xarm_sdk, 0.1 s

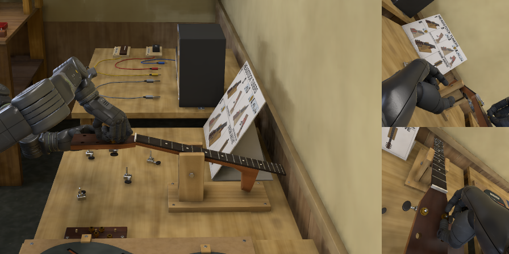R 535 -8 193, 0 0 -100, 87 -50 0, 7, tips 17 31 107, 18 63 108, 6 43 74, -10 40 65, -21 40 59. L 520 136 152, 57 -81 14, -81 -58 0, 14, tips 15 -26 125, 15 -67 126, 6 -43 74, -10 -40 66, -22 -39 60. Base. Camera 295 -1468 865, 28 88 -39, 96 -30 2
right.set_servo_cartesian([535.0, -8.3, 192.9, -180.0, 0.1, 60.1])
right.set_gripper_position(63)
right.move_thumb(17.1, 31.0, 106.6)
right.move_index(17.7, 63.1, 107.7)
right.move_middle(6.3, 43.2, 73.6)
right.move_ring(-9.8, 40.2, 65.4)
right.move_little(-21.4, 39.9, 58.5)
left.set_servo_cartesian([520.3, 135.9, 152.1, -1.2, -82.1, 126.6])
left.set_gripper_position(128)
left.move_thumb(14.9, -25.8, 124.8)
left.move_index(15.3, -67.1, 125.9)
left.move_middle(6.3, -43.4, 74.1)
left.move_ring(-9.8, -40.2, 66.1)
left.move_little(-21.5, -39.3, 59.9)
base.move(0.0, 0.0, 0.0)

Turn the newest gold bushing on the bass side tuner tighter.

right.set_servo_cartesian([536.4, -9.9, 192.8, -179.9, 0.1, 91.6])
right.set_gripper_position(64)
right.move_thumb(16.6, 31.2, 106.6)
right.move_index(17.6, 62.9, 107.5)
right.move_middle(6.4, 43.8, 74.2)
right.move_ring(-9.8, 40.1, 66.2)
right.move_little(-21.4, 38.9, 59.5)
left.set_servo_cartesian([520.2, 134.7, 152.3, -1.2, -82.2, 126.6])
left.set_gripper_position(125)
left.move_thumb(15.0, -25.8, 124.8)
left.move_index(15.1, -66.0, 125.1)
left.move_middle(6.3, -43.5, 74.4)
left.move_ring(-9.8, -39.9, 66.2)
left.move_little(-21.3, -39.4, 59.9)
base.move(0.0, -0.1, 0.0)
